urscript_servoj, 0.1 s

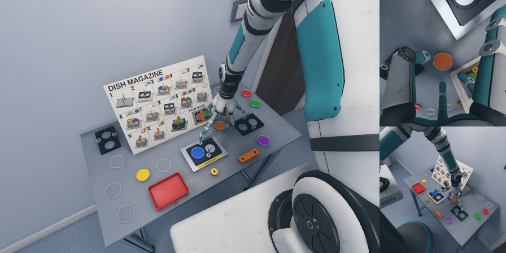R joints 17 49 106 0 25 -20, 539 -144 53, 0 0 -100, 100 6 0, 72, tips 0 -44 146, 112 -36 130, 26 36 146, -26 36 146, -113 -37 129. Torso joints 805. Base. Camera 96 205 687, 57 -25 -78, -40 -92 0
servoj([0.2924, 0.8531, 1.8500, 0.0007, 0.4362, -0.3558])
rq_move(139)
set_thumb([0.000, -0.044, 0.146])
set_index([0.112, -0.036, 0.130])
set_middle([0.026, 0.036, 0.146])
set_ring([-0.026, 0.036, 0.146])
set_little([-0.113, -0.037, 0.129])
set_torso([0.805])
set_base([0.000, 0.000, 0.0000])

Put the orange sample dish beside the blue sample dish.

servoj([0.2911, 0.8867, 1.8355, 0.0008, 0.4177, -0.3544])
rq_move(140)
set_thumb([0.000, -0.044, 0.145])
set_index([0.114, -0.037, 0.128])
set_little([-0.113, -0.036, 0.129])
